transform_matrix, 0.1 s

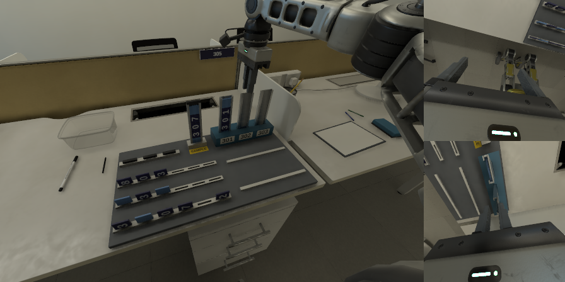R 582 -298 222, 0 1 -100, 100 0 0, 18. L 280 320 303, 0 0 -100, 0 -100 0, 110. Base. Head -18 42. Camera 120 -26 460, 71 -23 -67, -31 -95 0
right matrix: 0.003 1.000 0.001 0.582 1.000 -0.003 0.007 -0.298 0.007 0.001 -1.000 0.222; gripper: 0.018
left matrix: 1.000 0.000 -0.001 0.280 0.000 -1.000 0.000 0.320 -0.001 0.000 -1.000 0.303; gripper: 0.110
base: 0.000 0.000 0.000
head: -0.313 0.734

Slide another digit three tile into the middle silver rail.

right matrix: 0.003 1.000 0.001 0.554 1.000 -0.003 0.008 -0.276 0.008 0.001 -1.000 0.225
left matrix: 1.000 0.000 0.000 0.279 0.000 -1.000 0.000 0.320 0.000 0.000 -1.000 0.303
